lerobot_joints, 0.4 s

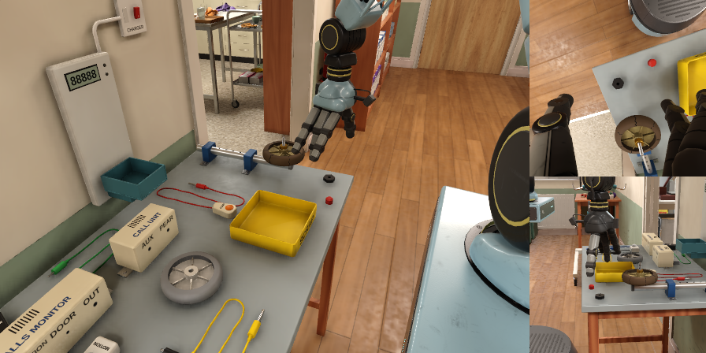R joints 72 40 28 110 -29 38 -101, 452 -485 131, -1 0 -100, 26 97 0, 152, tips 0 -90 177, 30 124 157, 0 88 179, -30 125 157. Torso joints 512. Camera 194 363 563, 42 -74 -53, -88 -48 -2
{"j1.pos": 72.2, "j2.pos": 39.8, "j3.pos": 27.5, "j4.pos": 109.6, "j5.pos": -29.4, "j6.pos": 37.9, "j7.pos": -101.2, "grip.pos": 100, "thumb_x.pos": 0.0, "thumb_y.pos": -90.0, "thumb_z.pos": 176.7, "index_x.pos": 30.3, "index_y.pos": 124.4, "index_z.pos": 156.7, "middle_x.pos": 0.0, "middle_y.pos": 87.8, "middle_z.pos": 178.5, "ring_x.pos": -30.3, "ring_y.pos": 124.8, "ring_z.pos": 156.9, "t1.pos": 512.2}

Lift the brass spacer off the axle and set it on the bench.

{"j1.pos": 71.8, "j2.pos": 37.7, "j3.pos": 28.5, "j4.pos": 108.3, "j5.pos": -27.0, "j6.pos": 40.9, "j7.pos": -99.8, "grip.pos": 81, "thumb_x.pos": 0.0, "thumb_y.pos": -74.7, "thumb_z.pos": 175.6, "index_x.pos": 30.3, "index_y.pos": 124.8, "index_z.pos": 156.4, "middle_x.pos": 0.0, "middle_y.pos": 71.0, "middle_z.pos": 177.4, "ring_x.pos": -30.3, "ring_y.pos": 124.7, "ring_z.pos": 157.0, "t1.pos": 512.1}
